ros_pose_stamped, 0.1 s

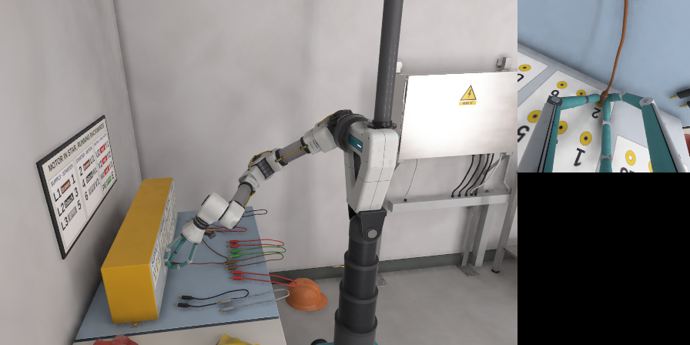R 702 -79 909, 62 -5 -78, 9 100 1, 8, tips 0 -14 198, 10 4 198, 3 5 195. Base. Camera 477 1030 1675, -10 -93 -36, -99 11 -3
pose: {position: {x: 0.7017, y: -0.0790, z: 0.9093}, orientation: {x: 0.045, y: 0.943, z: -0.013, w: 0.329}}
gripper: {position: 0.0080}
thumb: {thumb_x: 0.0000, thumb_y: -0.0144, thumb_z: 0.1979}
index: {index_x: 0.0100, index_y: 0.0042, index_z: 0.1979}
middle: {middle_x: 0.0025, middle_y: 0.0052, middle_z: 0.1952}
base: {forward: 0.0000, left: 0.0000, turn_left: 0.000}

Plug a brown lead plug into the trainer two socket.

pose: {position: {x: 0.6976, y: -0.0789, z: 0.9079}, orientation: {x: 0.036, y: 0.932, z: -0.011, w: 0.361}}
gripper: {position: 0.0089}
thumb: {thumb_x: 0.0000, thumb_y: -0.0148, thumb_z: 0.1978}
index: {index_x: 0.0105, index_y: 0.0041, index_z: 0.1977}
middle: {middle_x: 0.0015, middle_y: 0.0062, middle_z: 0.1952}
base: {forward: 0.0001, left: 0.0001, turn_left: 0.000}
